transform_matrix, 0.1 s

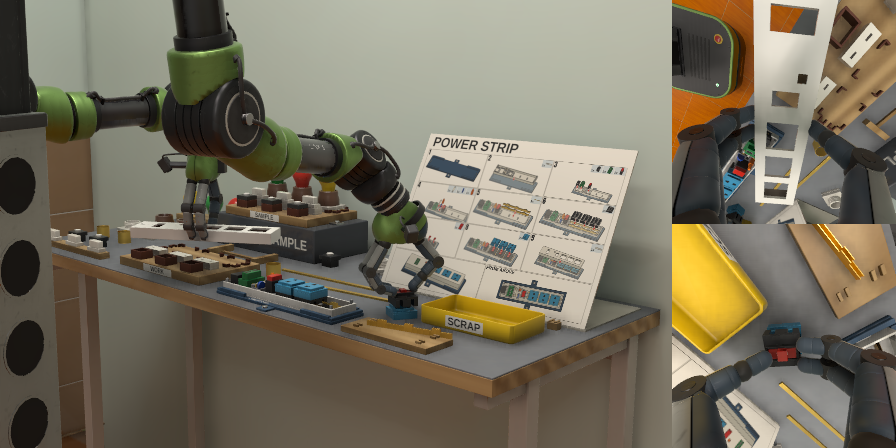R 509 -350 39, 3 -3 -100, -63 77 -5, 23, tips 0 -20 128, 12 20 131, -12 20 130. L 565 52 107, -1 0 -100, 99 16 -1, 51, tips 0 33 145, 12 -36 146, -12 -36 146. Base. Camera -957 -877 444, 90 40 -18, 40 -92 0
right matrix: -0.773 -0.634 0.030 0.509 -0.635 0.772 -0.035 -0.350 -0.001 -0.046 -0.999 0.039; gripper: 0.023; thumb: 0.000 -0.020 0.128; index: 0.012 0.020 0.131; middle: -0.012 0.020 0.130
left matrix: -0.164 0.986 -0.007 0.565 0.986 0.164 -0.001 0.052 0.000 -0.007 -1.000 0.107; gripper: 0.051; thumb: 0.000 0.033 0.145; index: 0.012 -0.036 0.146; middle: -0.012 -0.036 0.146
base: 0.000 0.000 0.000

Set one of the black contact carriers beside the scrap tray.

right matrix: -0.772 -0.634 0.030 0.509 -0.635 0.772 -0.035 -0.350 -0.001 -0.046 -0.999 0.037; gripper: 0.008; thumb: 0.000 -0.016 0.127; index: 0.012 0.016 0.129; middle: -0.012 0.016 0.129
left matrix: -0.164 0.986 -0.007 0.565 0.986 0.164 -0.001 0.052 0.000 -0.007 -1.000 0.108; gripper: 0.037; thumb: 0.000 0.000 0.133; index: 0.012 -0.005 0.138; middle: -0.012 -0.006 0.137
